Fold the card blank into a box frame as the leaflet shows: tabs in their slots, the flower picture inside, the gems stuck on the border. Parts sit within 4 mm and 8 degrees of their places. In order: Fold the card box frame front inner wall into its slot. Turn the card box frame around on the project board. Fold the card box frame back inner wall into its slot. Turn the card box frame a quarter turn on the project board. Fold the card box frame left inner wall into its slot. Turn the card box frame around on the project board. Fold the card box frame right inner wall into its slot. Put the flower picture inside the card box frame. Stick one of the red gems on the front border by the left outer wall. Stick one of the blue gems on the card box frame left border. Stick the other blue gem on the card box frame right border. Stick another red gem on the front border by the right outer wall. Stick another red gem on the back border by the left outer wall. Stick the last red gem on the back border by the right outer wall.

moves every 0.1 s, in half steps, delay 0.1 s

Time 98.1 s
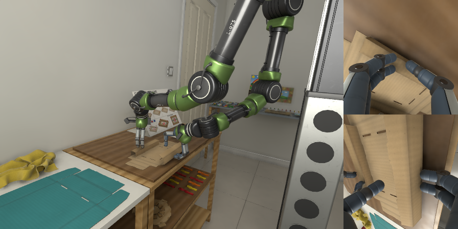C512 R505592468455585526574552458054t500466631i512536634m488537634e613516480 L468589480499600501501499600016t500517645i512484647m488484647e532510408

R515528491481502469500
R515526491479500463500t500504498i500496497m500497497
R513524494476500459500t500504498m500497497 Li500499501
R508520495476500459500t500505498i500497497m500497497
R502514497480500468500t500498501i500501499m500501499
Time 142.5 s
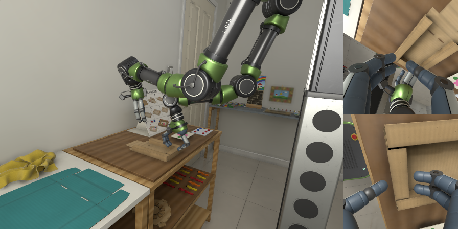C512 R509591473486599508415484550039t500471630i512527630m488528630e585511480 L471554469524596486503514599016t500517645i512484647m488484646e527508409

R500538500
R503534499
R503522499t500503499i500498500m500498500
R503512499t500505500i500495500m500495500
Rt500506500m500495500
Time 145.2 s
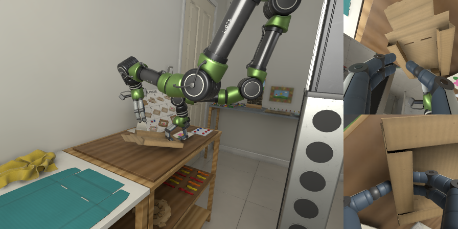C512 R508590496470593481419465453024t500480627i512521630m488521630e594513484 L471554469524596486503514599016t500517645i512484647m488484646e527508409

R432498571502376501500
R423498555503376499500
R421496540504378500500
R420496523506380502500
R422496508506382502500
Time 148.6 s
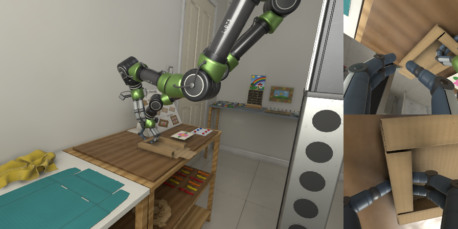C512 R476598506513599492585485450026t500478628i512521630m488521630e557495490 L471554469524596486503514599016t500517645i512484647m488484646e527508409

Rt500497500i500503500m500503500
Rt500495500i500505500m500505500
Rt500494500i500505500m500505500
hold
Rt500498500
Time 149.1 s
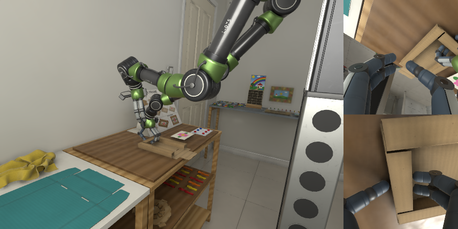C512 R476598506513599492585485450037t500472629i512527630m488527630e557495490 L471554469524596486503514599016t500517645i512484647m488484646e527508409

Rt500500501
Rt500500501
R503496499
R503494499
R506492499
R506484499
R503472499
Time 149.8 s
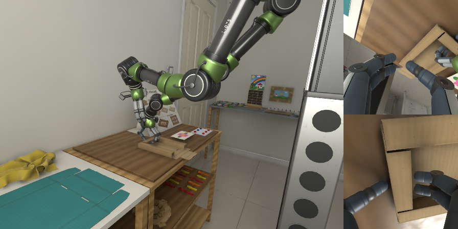C512 R476597506513599492585485450040t500471630i512528630m488528630e558495490 L471554469524596486503514599016t500517645i512484647m488484646e527508409

R505458496
R511448486502500501500
R527450468504500500500
R553464439508502503500
R579480415511502505500t500506500i500495500m500495500 L507506507
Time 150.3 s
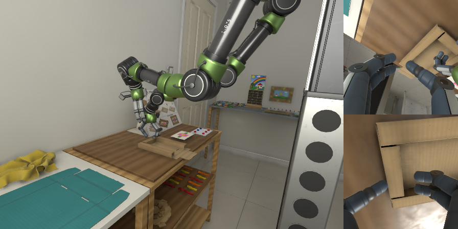C512 R478589503513599494585486450040t500471630i512528630m488528630e566501488 L471554469524596486503514599016t500517645i512484647m488484646e527508409

R601492403513502506500t500512500i500488500m500488500 L522528533503500499500
R615496400515502510500t500501499i500499500m500499500 L538552560506500499500
R625500406515502514500t500506497i500496499m500496499 L547568579508500495500
R634500414514500519500t500504500i500496500m500496500 L552574587509500496500
R641500426512500522500t500506498i500495499m500495499 L552576590510500495500
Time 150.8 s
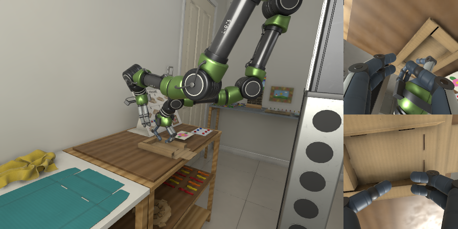C512 R499588484506600503585497448027t500478628i512522630m488522630e592513480 L476563479526596488503511599016t500517645i512484647m488484646e528508411

R645500438513498525500t500509495i500492497m500492497 L553578588510500495500
R649502452511498531500t500501501i500497501m500497501 L551582584510500495500
R638510464509496531500t500502500i500498500m500498500 L546584574512500496500
R611536478506494528500t500496504i500502502m500502502 L532586554509500496500
R577556487503494521500t500498502i500501501m500501501 L522576533509498496500
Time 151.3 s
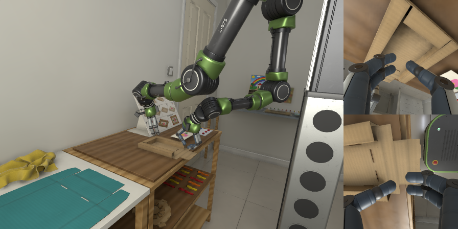C512 R528588473487598512584518449014t500484627i512516630m488516630e626515484 L486580496530595495504504600016t500517645i512484647m488484646e526505419

R542548493 L509552515
R519528496
hold
hold
hold
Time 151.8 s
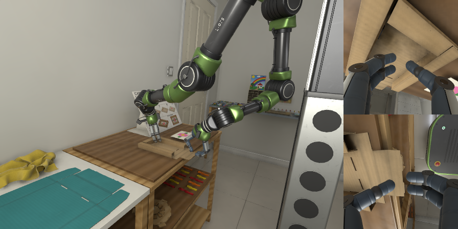C512 R535595472479597512584524451017t500482629i512517631m488517631e634513489 L488588499531595498503501600016t500517645i512484647m488484646e524503423

hold
hold
hold
R498502499
hold
R499500497
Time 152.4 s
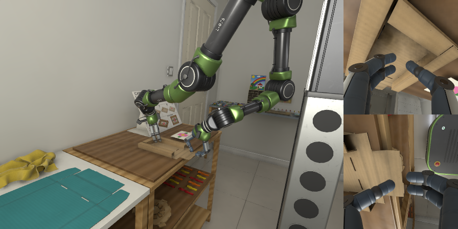C512 R535596472479597512584524451017t500482629i512517631m488517631e634513489 L488588499531595498503501600016t500517645i512484647m488484646e524503423

hold
hold
R501514498507502511500 L502524497
R498526499514502523500 L502548497
R497532501519500531500 L501556498
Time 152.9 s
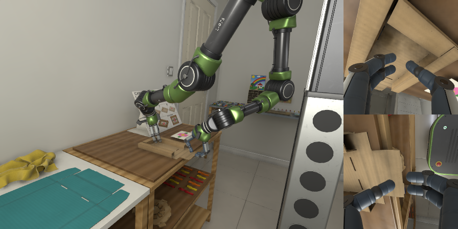C512 R534597472477596514583527451017t500482629i512517631m488517631e634513489 L488590499531595498503501600016t500517645i512484647m488484646e524502423

R494528501517500532500 L501544498
R491520504517498532500 L501526498
R487514506517498532500
R480508509
R478502512505500510500 Li500500503
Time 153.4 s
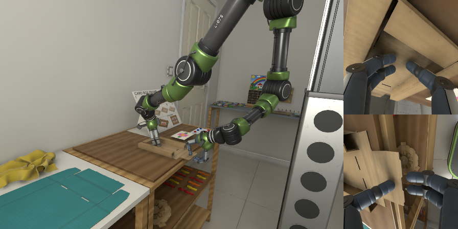C512 R533601473456586526574551457017t500482629i512517631m488517631e630514490 L488595499530595498502502600016t500518645i512484644m488484646e520498428

R482498510494500491500 Li500500504
R487494509485502474500
R491492506479500463500t500495503 Lt500499501i500500505
R492492505475500458500t500495503i500499500m500499500
R494494501475500458500 Li500500505
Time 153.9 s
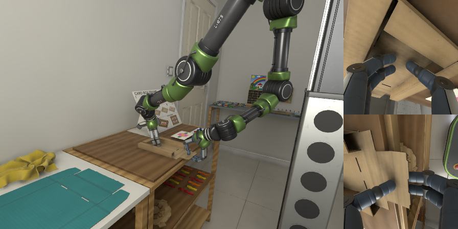C512 R531601474466592521579540453017t500483629i512517631m488517631e630514488 L488595499530595497502502600016t500517646i512484645m488484646e520499428

R494498501473500457500
R494502501474498455500t500502499i500497498m500497498
R496504500472498454500t500506497i500495497m500495497 Lt500501499i500500504
R498506499472498454500t500508496i500493496m500493496 Li500500504
R499506497472498454500t500509496i500493496m500493496
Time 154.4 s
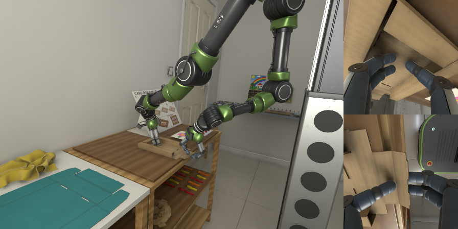C512 R531600474495600503586506449013t500485627i512516630m488515630e627515484 L488594499530595497502502600016t500517646i512484646m488484646e520499428

R501504498474500455500t500508496i500492496m500492496
R501502498474500455500t500506497
R497500501472500454500t500507498i500495499m500495499
R493496503472500454500t500506499i500497500m500497500 L503524495
R489492507476500459500i500499501m500499501
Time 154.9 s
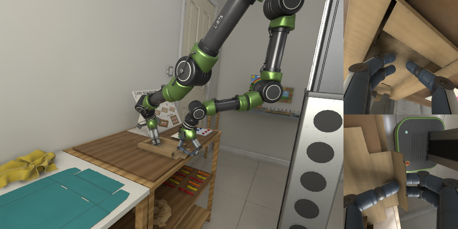C512 R531600474525596485582470452003t500489625i512510627m488510628e614516481 L488594500530595497502503600017t500517645i512483647m488484646e520499428

R484488511481498469500t500503499
R478488512488498481500t500502500i500498500m500498500 Li500501503
R474488515t500500502i500498500m500498500
R474492515501500498500t500498503i500499500m500499500
R478498512t500494505i500503502m500503502
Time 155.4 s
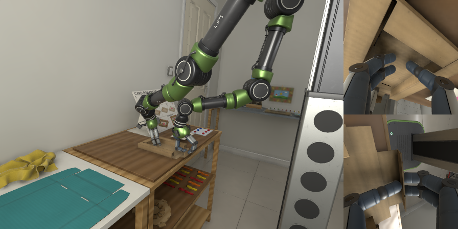C512 R528598475541588476576452456001t500492626i512510629m488510630e601515481 L488594499530595497502503600016t500517645i512484647m488484646e520499428

R485508509 Li500501503
R489516507498500499500t500496502i500502501m500502501
R492516505
R492512505500500500500t500496501i500501499m500501499
R496502502509500513500t500494502
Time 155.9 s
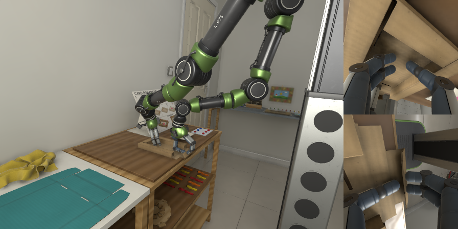C512 R526599477541588476576453456008t500490627i512515632m488515632e598514481 L488594499530595497502502600016t500517645i512484647m488484646e520498428

R500494500516500527500t500490503i500501498m500502498
R508492495521500537500t500490503
R514494492524500541500t500489503i500502498m500502498
R518498490524500544500t500491502
R517502492526500545500t500492501i500504499m500502500
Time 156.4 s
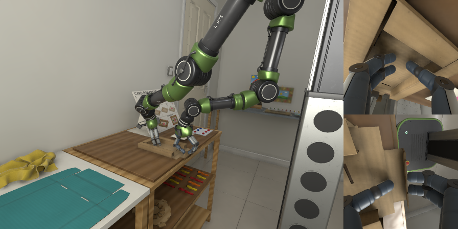C512 R527598476522597488584475451022t500479630i512518630m488518630e610515480 L488594499530595497502503600016t500517645i512484647m488484646e520499428

R514508492526500545500i500502500
R508512495524500544500t500500499i500503501m500503501 Li500501502
R501514498524500544500t500503499
R493512503524500541500t500504499i500501501
R492508502517498530500
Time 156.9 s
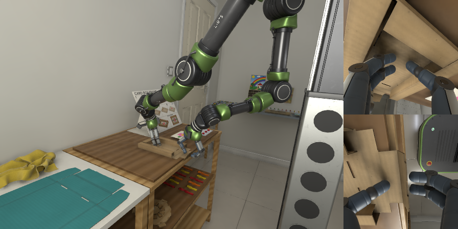C512 R529599475491599506586511449029t500475630i512521630m488521631e626515483 L488594499530595497502503600016t500517645i512484646m488484646e520499428

hold
Rt500501500
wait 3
Li500502503
hold
R495504504
R494504506
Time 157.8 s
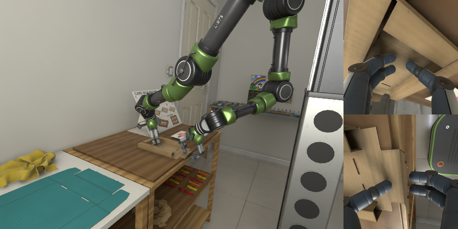C512 R528600475481597512584523451027t500478630i512521631m488521631e628515485 L488594499530595497502503600016t500517645i512484646m488484646e520499428

hold
hold
hold
R490506505504500509500
R484508511508500514500
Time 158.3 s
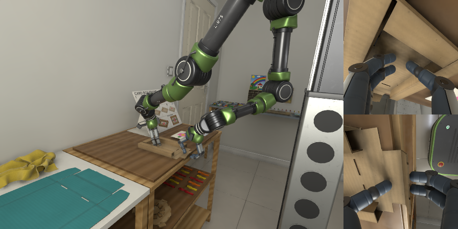C512 R528600476481597512584523451027t500478630i512521631m488521631e628515485 L488594499530595497502503600016t500517645i512484646m488484646e520499428

R481510512501500503500
R485508509491500485500
R487506509481500469500
R489504507478500460500
R492500505476500456500t500500501i500497499m500497499
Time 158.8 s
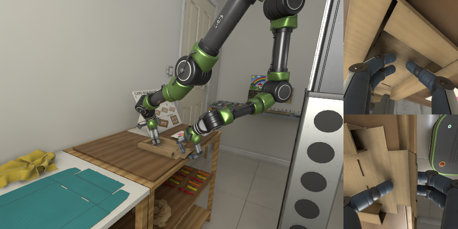C512 R526601477483598510585520451025t500480627i512522631m488522631e626515483 L488594499530595497502502600016t500517645i512484646m488484646e520498428

R495494504474500455500t500502500i500494498m500494498
R496492502474500455500t500506498i500491496m500491496
R496490502473500457500t500509496i500488495m500489495
R492488505475498461500i500491496 Li500501503
R486486508477498465500t500504499i500494498m500494498
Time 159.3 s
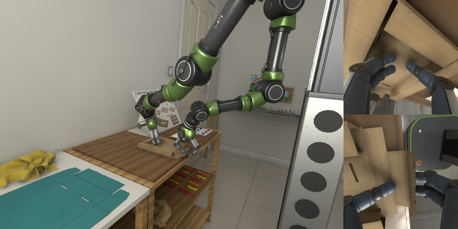C512 R526599477513599493585486449016t500485625i512519629m488519629e615516481 L488594499530595497502502600016t500517645i512484646m488484646e520499428

R482488510484498473500t500497502i500501501m500501501
R478490512488500481500i500503502m500503502
R474494515t500495502i500505502m500505502 Li500501503
R472496515497500498500t500499501i500501501m500501501
R470498517502500504500t500498500i500501500m500501500
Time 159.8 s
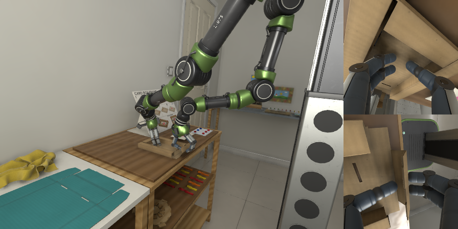C512 R524597478530594483581466452016t500486626i512519630m488519630e604515481 L488594499530595497502503600016t500517645i512484647m488484646e520499428

R470498517505500508500t500496500i500503499m500503499
R469502519507500511500t500490502i500508500m500508500
R469504519508498514500t500493502i500505500m500505500
R469506519508498514500t500491502i500508499m500509500
R472508518509500515500t500493502i500507500m500507500
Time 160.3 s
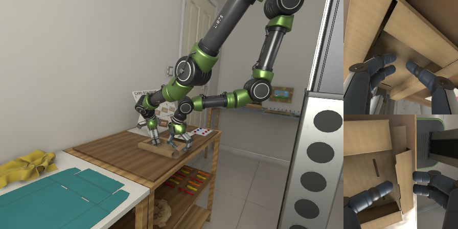C512 R519596481524596486583472452031t500478627i512526631m488526630e602515481 L488594499530595497502503600016t500517645i512484647m488484646e520499428

R474510515511500516500t500493502i500507500m500508500
R480508513512500519500
R491498506514500523500 Li500501502
R503484499515500528500m500500501
R515474491515500528500t500499500i500498499m500497500
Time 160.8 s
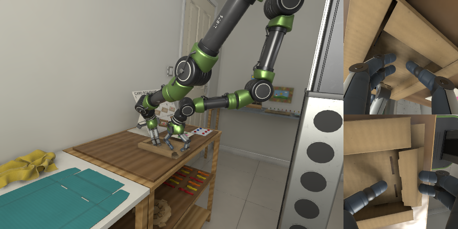C512 R514597484512599494586487450048t500470630i512535631m488535630e604515481 L488594499530595497502503600016t500517645i512484647m488484646e520499428

R526470485516500527500i500497499m500496500
R533480481512500522500i500496500m500495500 Li500501503
R536494480509500515500i500496501m500496500
R531516484504500509500m500498500
R523530486m500499500
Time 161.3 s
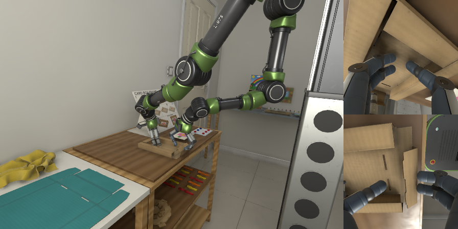C512 R519593481494600504586507450045t500469630i512532630m488531631e619516481 L488594499530595497502503600016t500517645i512484646m488484646e520499428

R514528492i500499500
hold
hold
hold
hold
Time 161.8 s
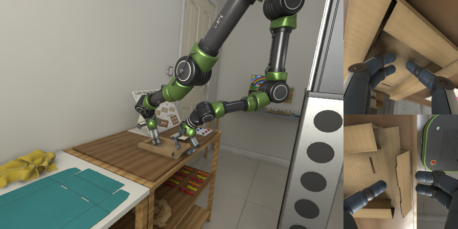C512 R523596479492600504586509450044t500469630i512530631m488530631e622515482 L488594499530595497502503600016t500517645i512484646m488484646e520499428

R492510505
R486518508
R481520512
R478518512
R481514512
R482508510502500501500
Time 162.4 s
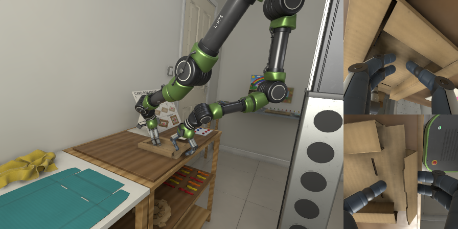C512 R520599480492600504586509450044t500469630i512530631m488530631e619515481 L488594499530595497502503600016t500517645i512484646m488484646e520499428

R487502509509500513500
R491498506516500527500m500499500
R497494505523500535500
R496492502524500541500t500499500
R496492502522500540500
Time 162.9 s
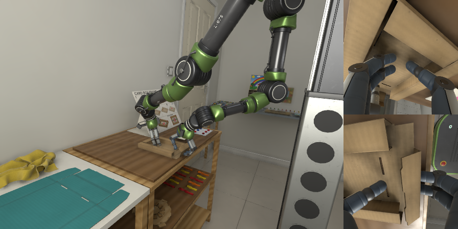C512 R518598482482598511584522450045t500469630i512531630m488531630e621515482 L488594499530595497502502600016t500517645i512484646m488484646e520498428

R495490504520498536500t500497501i500501501m500501501
R493486503517498530500
R492482505513498525500t500497502i500502503m500502503 Li500501504
R491480504512500519500i500501502
R490478505510500518500i500500502m500500502
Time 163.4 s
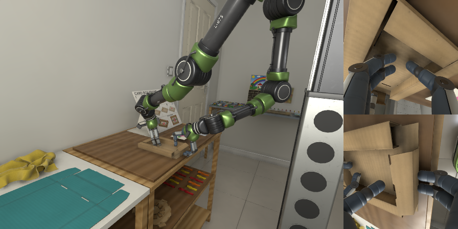C512 R518595482460588524576547455050t500466631i512534632m488534632e626515484 L488594499530595497502502600016t500517645i512484646m488484646e520499428

R486478508 Li500501503
R481480512
R474482515i500495499m500495499
R473488516i500493499m500493499
R473494516i500491499m500491499
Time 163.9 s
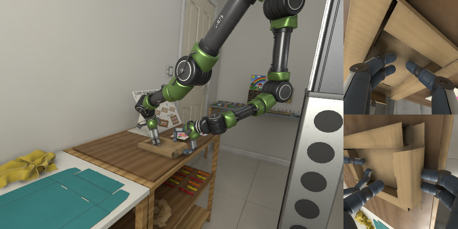C512 R516591483454584527573554458058t500465632i512540634m488540634e627515485 L488594499530595497502502600016t500517645i512484647m488484646e520498428

R477500514t500499501
R489498507i500494501m500494501 Li500500502
R504490498t500498503i500500504m500500504 Li500500502
R519492488500500500500t500498503i500502505m500502505 Li500500502
R528498485499500497500t500497504i500503506m500503506
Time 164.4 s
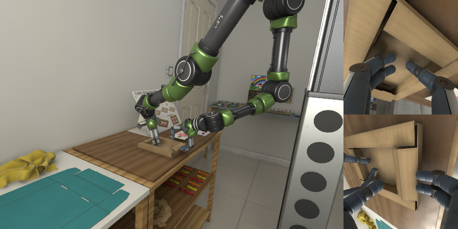C512 R514589484453584527573554458051t500464633i512532634m488532634e627515484 L488594500530595497502502600016t500517645i512484647m488484646e520499428

R523512486498500496500t500498503i500503504m500503504
R514524492496500495500i500503502m500503502
R499526502497500493500i500502499m500502499
R486520508497500493500
R478510512i500501499m500501499
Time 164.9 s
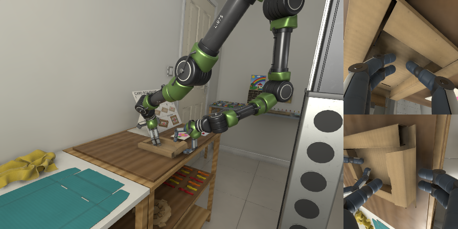C512 R518591482455585526574552457058t500461637i512536639m488536640e628515485 L488594500530595497502503600016t500517645i512483646m488484646e520499428

R477502514t500501500
R477496514497500498500t500504499i500499500m500499500
R477496514497500498500t500507498i500495499m500495499
R478500512t500512497i500491499m500491499
R481504512499500497500t500512497i500490498m500490498
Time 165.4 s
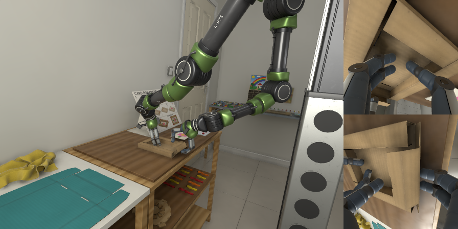C512 R514591484457587525575549456056t500464636i512537638m488537638e626515484 L488594500530595497502502600016t500517645i512484646m488484646e520499428

R486510508t500513496i500488498m500488498
R490510505t500511496i500489497m500489497
Rt500491499i500499493m500499493 Li500501503
Rt500489497i500500492m500500492
R490504505t500489498i500501492m500501492
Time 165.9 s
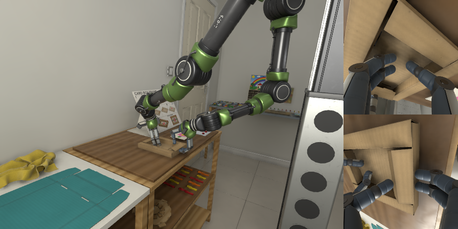C512 R513592484459588524576548456034t500479632i512530636m488530636e624515483 L488594499530595497502502600016t500517645i512484646m488484646e520498428

Ri500500495m500500495
Ri500499497m500499497
hold
hold
Ri500498500m500498500
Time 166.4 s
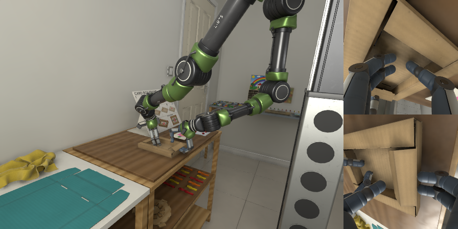C512 R512593485458587525575549456048t500468630i512533628m488533628e624515483 L488594499530595497502502600016t500517645i512484646m488484646e520499428

R499502502501500503500t500502500i500498502m500498502
R502502501502500504500t500504499i500496502m500496502
R503504499502500504500 Li500500503
R503508499t500504499
R502510501497500493500i500497500m500497500
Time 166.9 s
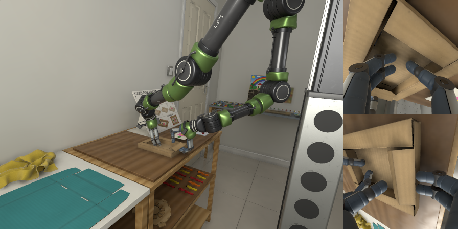C512 R513593484457586526575551457042t500471629i512530630m488530629e624515483 L488594499530595497502502600016t500517645i512484646m488484646e520499428

R502512501490500482500t500503499i500497500m500497500
R498512503482500472500
R495512504477500465500t500502499i500497500m500497500
R492512505475500461500t500502500i500497500m500497500
R491512504476500459500t500503500i500497500m500497500
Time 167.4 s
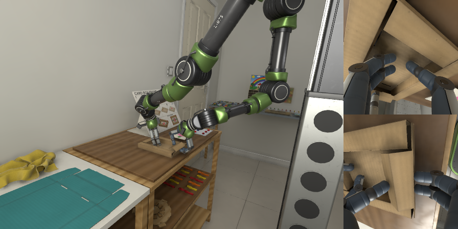C512 R514595484471594517581534452036t500474628i512527629m488527629e623515482 L488594499530595497502502600016t500517645i512484646m488484646e520499428

R491512504476500459500t500504500i500496500m500496500
R493512503476498459500t500504499i500496500m500496500
R496512502476498459500t500505498i500495499m500495499
R496514502476500459500t500505498i500495499m500495499
R497512501479500466500i500495499m500495499
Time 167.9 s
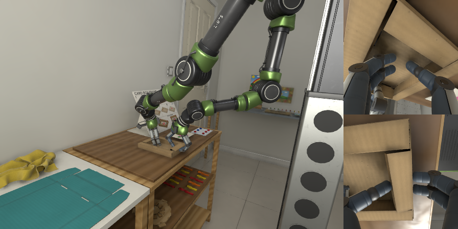C512 R514597484498600501586502450029t500478627i512524629m488524629e613516481 L488594499530595497502502600016t500517645i512484646m488484646e520499428

R497510501486500477500t500502500i500497500m500497500
Rt500499501i500498501m500498501
Ri500499501m500499501
R496504502t500498502i500499501m500499501
Rt500498501
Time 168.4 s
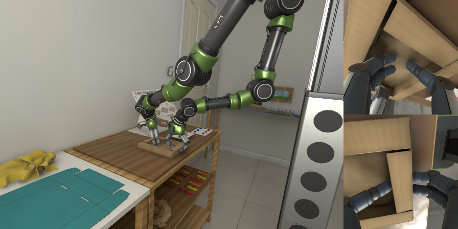C512 R514598484511599493586487450028t500479628i512524630m488524630e605515481 L488594499530595497502502600016t500517645i512484646m488484646e520499428

Ri500499500m500499500
Ri500499500m500499500
Rt500499500m500499500
Ri500500499m500500499
Ri500500499m500501500
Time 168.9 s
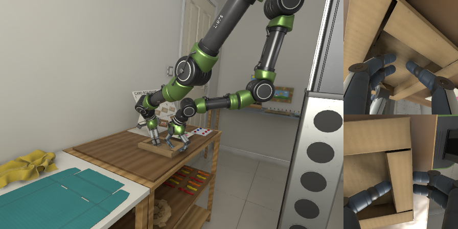C512 R514598484511599494586487450031t500476629i512524630m488524630e605515481 L488594499530595497502502600016t500517645i512484646m488484646e520499428

Ri500499500
Rm500499500
Rt500501500
hold
Rt500502500m500498500
R500504500498500496500t500504498i500496499m500496499
